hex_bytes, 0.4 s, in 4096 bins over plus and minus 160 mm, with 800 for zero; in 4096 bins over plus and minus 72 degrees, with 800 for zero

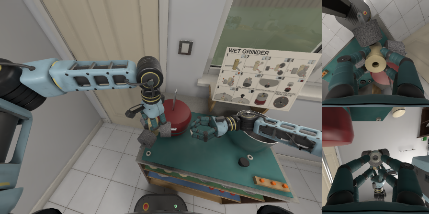R 148 424 255, -97 23 -5, 3 -9 -100, 22, tips 19 -19 131, 19 19 131, -19 14 130, -19 -13 130. L -31 364 252, -1 100 0, -60 0 80, 18, tips 19 18 130, 19 -17 130, -19 -16 130, -19 16 130. Base. Camera 1442, 0 73 68, 100 0 0

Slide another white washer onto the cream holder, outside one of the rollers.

78480078D7EC6EA8A8EF68008008008008008008008008008008008006C6718840800800800F8F800800800800800800800800800800800800800800800
